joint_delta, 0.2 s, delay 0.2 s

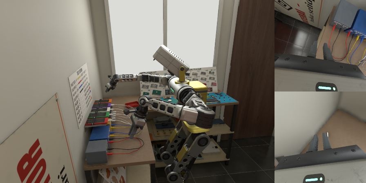R joints 85 50 -78 63 47 -70 57, 651 -488 177, 53 -45 -72, -65 -76 0, 17. L joints 131 78 -119 116 84 -78 45, 447 370 205, 43 6 -90, 14 -99 0, 21. Torso joints 378. Base. Camera 448 1152 740, -6 -94 -34, -99 8 -6

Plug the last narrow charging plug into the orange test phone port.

R417443479337423641571500
